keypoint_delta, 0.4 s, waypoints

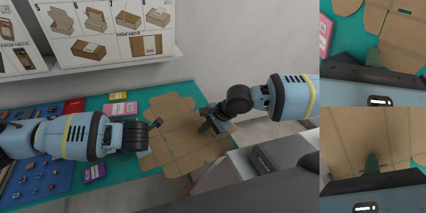R 183 486 294, -30 95 5, -38 -17 91, 0. L -78 488 242, -8 92 40, 43 39 -81, 0. Base. Head -13 49. Camera 503, 0 75 66, 100 0 0

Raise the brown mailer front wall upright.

R500502500502501496498499504 L502500493502503490498501498 B500500500
